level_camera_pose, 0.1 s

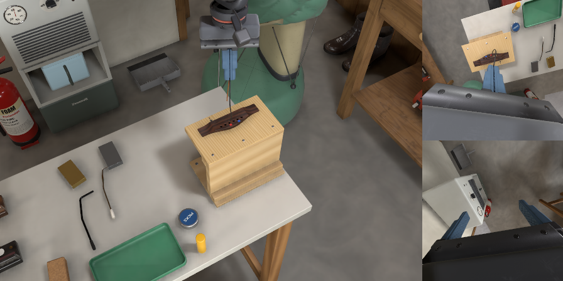R -558 728 1345, 0 100 0, 36 0 -93, 110. L 16 677 653, 0 99 -17, -100 0 -1, 0. Camera 1867, -3 81 58, 100 3 0
R361682586500600500536500407110 L504669413500599483400500499000

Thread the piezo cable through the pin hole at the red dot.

L504670413500599483400500499000
